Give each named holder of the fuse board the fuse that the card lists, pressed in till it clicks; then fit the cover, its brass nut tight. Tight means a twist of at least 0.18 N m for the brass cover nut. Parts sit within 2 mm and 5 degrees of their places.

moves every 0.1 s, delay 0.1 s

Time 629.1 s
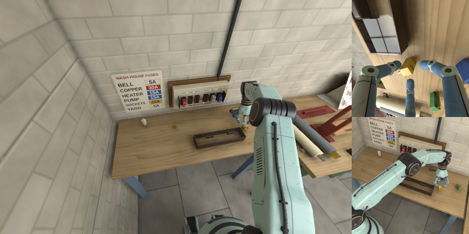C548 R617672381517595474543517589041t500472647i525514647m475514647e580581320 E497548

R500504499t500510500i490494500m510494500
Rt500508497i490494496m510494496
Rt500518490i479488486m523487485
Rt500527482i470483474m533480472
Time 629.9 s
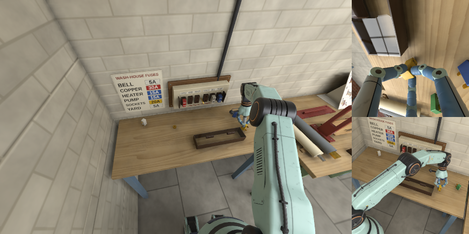C548 R617673380517595474543517589013t500484645i508505642m487512645e580581320 E497548

R499472500500498501500m520479484
R492470501500489503500i485492489
R484475501500479506500
R476481502500470509500t500520488i484492488m521479482
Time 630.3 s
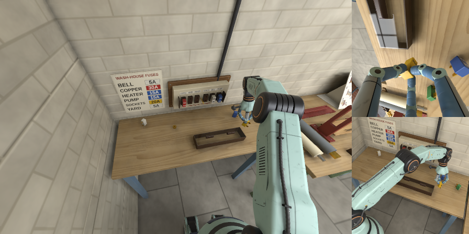C548 R614661381517596476532518593014t500483645i508504642m486511645e579574318 E497548

R473485503500465511500t500523486i481490485m524477478
R471487503501463510500t500526484i478488482m527475475
R470487503502461509500t500527483i476488480m529474473
R470487503503461508500i477488481
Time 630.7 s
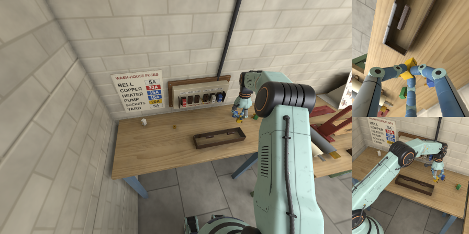C548 R603655382513598486478517596013t500483645i508504642m486511645e574563314 E497548

R471488503504462507500
R471488503504462506500
R471487503504462505500
R471487503505462504500m528473473
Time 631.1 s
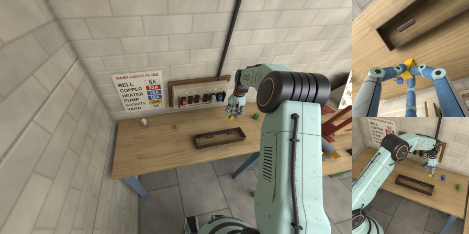C548 R590650384508600498428507569013t500483645i507504642m486511645e568552309 E497548

R471488503506462503500
R471488503507462501500
R471488503507462500500i479489482m529473472
R471488503508463499500
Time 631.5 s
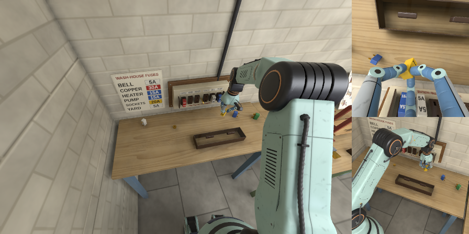C548 R577644386503599510402501519013t500483645i507504641m485510645e563544303 E497548

R471488503508463497500
R471487502509463496500
R472488503509464496500
R475490507508469496500i480489483
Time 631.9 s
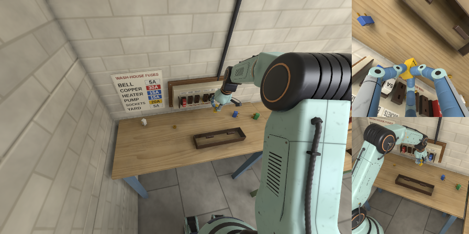C548 R564639388498597523407506464013t500483645i507504641m485510645e559538297 E497548

R479493512506476496500
R485497518504485497500
R491500521502493499500
R495502518501498500500t500523487i486493490m523474478
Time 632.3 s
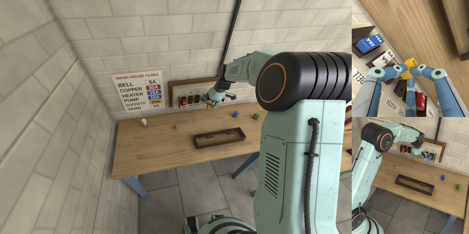C548 R556637394494595529423515438013t500483645i507504641m485510645e556537297 E497548

R497501513t500519490i490495494m519476483
R499500506t500521489m519476482
Rt500521488m520476482
hold
